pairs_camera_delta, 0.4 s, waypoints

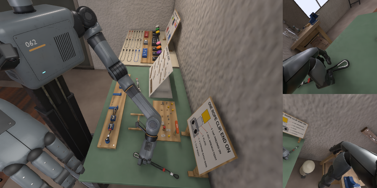R -167 118 255, -2 73 68, 88 33 -34, 96, tips 17 -13 122, 29 106 123, 6 107 125, -18 107 121. L 15 353 765, -1 73 68, 29 -65 70, 9, tips 17 -29 108, 25 -64 109, 6 -44 74, -13 -40 66. Base. Camera 794, 2 -73 -68

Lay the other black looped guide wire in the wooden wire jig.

R: position x=+0 y=+0 z=+0 | L: position x=+0 y=+12 z=+11 rotation rx=+0.0 ry=+0.1 rz=-0.1 grip=-1 thumb thumb_x=+0 thumb_y=+0 thumb_z=+0 index index_x=-1 index_y=+1 index_z=+0 middle middle_x=+0 middle_y=+0 middle_z=+0 ring ring_x=+0 ring_y=+0 ring_z=+0
